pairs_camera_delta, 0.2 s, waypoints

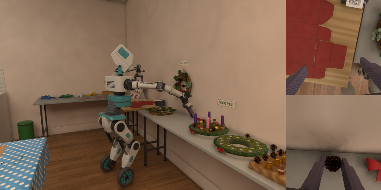R 537 219 1943, 49 83 27, 30 13 -94, 38. L -55 -132 2468, 2 99 14, 64 10 -76, 128. Base. Camera 535, -2 -99 -14

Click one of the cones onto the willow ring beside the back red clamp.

R: position x=-2 y=-29 z=-2 grip=-10 | L: position x=+0 y=+0 z=+0 | base forward=+0 left=+0 turn_left=+0.0
